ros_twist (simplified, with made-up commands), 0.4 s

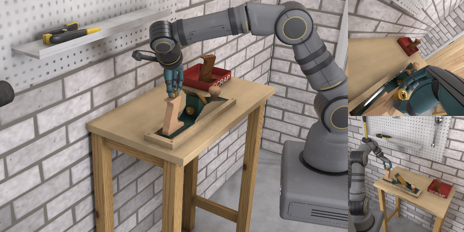R 501 -33 144, 0 1 -100, -20 -98 -1, 18, tips 13 24 104, 20 54 105, 5 54 105. Base. Camera 247 1173 669, 18 -88 -44, -98 -22 3

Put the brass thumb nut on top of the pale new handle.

twist: {linear: {x: 0.003, y: 0.000, z: 0.001}, angular: {x: -0.01, y: 0.02, z: -0.94}}
gripper: {position: 0.003}
thumb: {thumb_x: 0.000, thumb_y: 0.000, thumb_z: 0.000}
index: {index_x: 0.000, index_y: 0.000, index_z: 0.000}
middle: {middle_x: 0.000, middle_y: 0.000, middle_z: 0.000}
cmd_vel: {linear: {x: 0.000, y: 0.000}, angular: {z: 0.000}}
